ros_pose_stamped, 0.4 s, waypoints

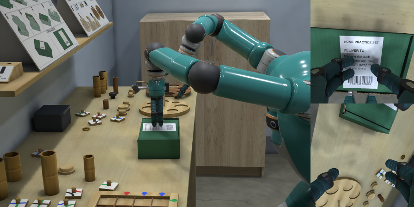R 502 -177 151, 42 -2 -91, 86 32 40, 80, tips 0 -49 145, 12 48 147, -12 48 147. L 548 -3 93, 0 0 -100, -3 -100 0, 27, tips 0 23 146, 12 -22 147, -12 -21 146. Base. Camera 543 1592 635, 1 -96 -29, -100 0 -3
right_pose: {position: {x: 0.5020, y: -0.1768, z: 0.1506}, orientation: {x: 0.573, y: 0.790, z: 0.119, w: 0.181}}
right_gripper: {position: 0.0799}
right_thumb: {thumb_x: 0.0000, thumb_y: -0.0493, thumb_z: 0.1452}
right_index: {index_x: 0.0115, index_y: 0.0476, index_z: 0.1466}
right_middle: {middle_x: -0.0115, middle_y: 0.0480, middle_z: 0.1468}
left_pose: {position: {x: 0.5476, y: -0.0034, z: 0.0930}, orientation: {x: 1.000, y: -0.015, z: -0.001, w: 0.002}}
left_gripper: {position: 0.0270}
left_thumb: {thumb_x: 0.0000, thumb_y: 0.0230, thumb_z: 0.1457}
left_index: {index_x: 0.0115, index_y: -0.0216, index_z: 0.1468}
left_middle: {middle_x: -0.0115, middle_y: -0.0207, middle_z: 0.1463}
base: {forward: 0.0000, left: 0.0000, turn_left: 0.000}

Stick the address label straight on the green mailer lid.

right_pose: {position: {x: 0.5020, y: -0.1763, z: 0.1508}, orientation: {x: 0.573, y: 0.790, z: 0.120, w: 0.181}}
right_gripper: {position: 0.0808}
right_thumb: {thumb_x: 0.0000, thumb_y: -0.0495, thumb_z: 0.1452}
right_index: {index_x: 0.0115, index_y: 0.0485, index_z: 0.1464}
right_middle: {middle_x: -0.0115, middle_y: 0.0486, middle_z: 0.1467}
left_pose: {position: {x: 0.5703, y: -0.0041, z: 0.0800}, orientation: {x: 1.000, y: -0.015, z: 0.000, w: 0.002}}
left_thumb: {thumb_x: 0.0000, thumb_y: 0.0225, thumb_z: 0.1449}
left_index: {index_x: 0.0115, index_y: -0.0221, index_z: 0.1462}
left_middle: {middle_x: -0.0115, middle_y: -0.0211, middle_z: 0.1464}
base: {forward: 0.0003, left: 0.0004, turn_left: 0.000}
